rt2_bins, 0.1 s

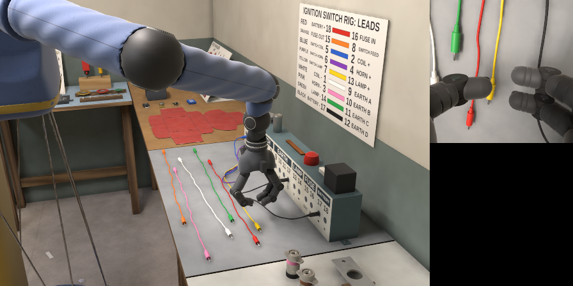R 702 -445 61, 0 0 -100, 99 11 0, 18, tips 0 -21 159, 15 19 160, -15 20 160. Base. Camera 273 -1563 737, 24 89 -37, 96 -27 -2

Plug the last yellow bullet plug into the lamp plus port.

0 126 122 122 128 129 123 225 128 128 128 128 128 128 128 128 128 128 128 128
